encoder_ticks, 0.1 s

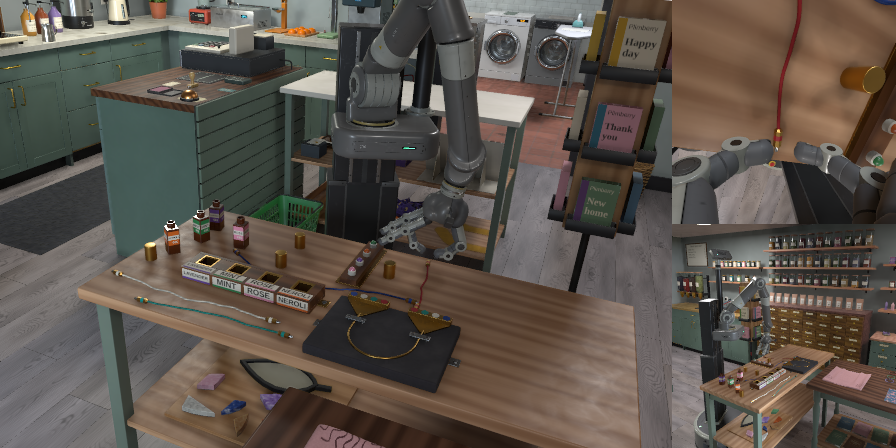R joints -17 38 16 135 -57 29 172, 353 135 38, -4 -20 -98, -19 -96 21, 21, tips 0 -23 158, 30 125 157, 0 21 160, -30 125 157. Torso joints 858. Base. Camera 1697 -200 746, -90 6 -42, 5 100 5
1857,2479,2229,3582,1402,2374,4007,21,0,-23,158,30,125,157,0,21,160,-30,125,157,858,0,0,2048

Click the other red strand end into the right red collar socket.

1792,2504,2159,3572,1464,2322,4004,21,0,-23,158,30,125,157,0,21,160,-30,124,157,858,0,0,2048
